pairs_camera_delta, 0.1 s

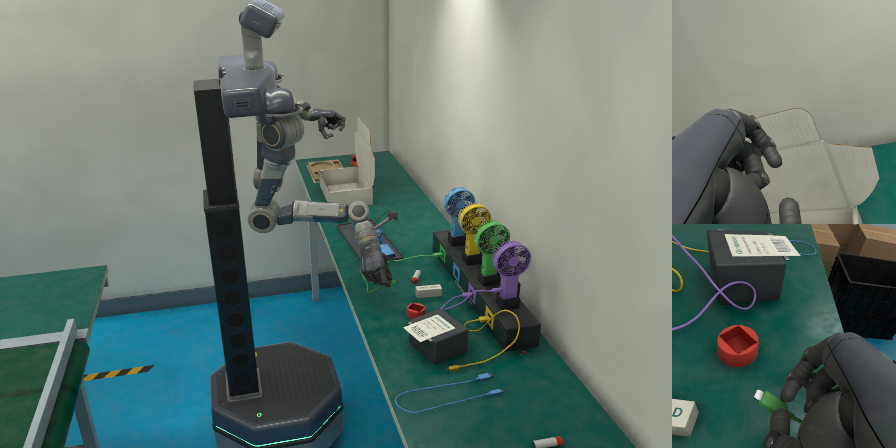R 164 183 1927, 46 82 33, -14 43 -89, 2, tips 19 35 107, 19 58 108, 6 45 62, -10 43 56, -22 42 51. L 5 -348 2472, 49 82 31, -77 57 -29, 17, tips 17 -25 106, 17 -70 108, 6 -44 74, -10 -41 66, -21 -39 60. Base. Camera 1051, -4 -90 -43

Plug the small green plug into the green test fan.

R: position x=+0 y=+24 z=+8 rotation rx=+0.2 ry=+2.2 rz=+1.3 grip=-2 thumb thumb_x=+0 thumb_y=+6 thumb_z=-3 index index_x=+1 index_y=-5 index_z=-3 middle middle_x=+0 middle_y=+0 middle_z=+0 ring ring_x=+0 ring_y=+0 ring_z=+0 little little_x=+0 little_y=+0 little_z=+0 | L: grip=-1 thumb thumb_x=+0 thumb_y=+0 thumb_z=+0 index index_x=+0 index_y=+0 index_z=+0 middle middle_x=+0 middle_y=+0 middle_z=+0 ring ring_x=+0 ring_y=+0 ring_z=-1 little little_x=+0 little_y=+0 little_z=+0 | base forward=+0 left=+0 turn_left=+0.0
